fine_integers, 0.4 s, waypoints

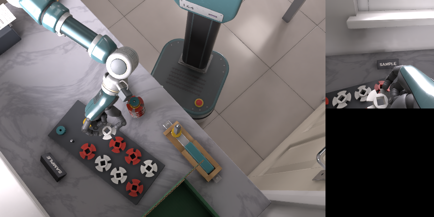R 528 -94 103, 43 40 -81, 67 -74 0, 28, tips 17 17 107, 16 78 108, 6 44 68, -10 40 60, -21 40 54. Camera 609 119 981, -23 -11 -97, -40 92 -1
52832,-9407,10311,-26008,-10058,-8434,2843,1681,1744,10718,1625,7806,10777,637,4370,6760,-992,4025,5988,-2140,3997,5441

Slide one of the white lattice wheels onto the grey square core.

49099,-2664,15582,-25343,-9865,-9353,1401,1643,2335,10517,1728,7007,10528,637,4372,6412,-990,4143,5645,-2147,4111,5151
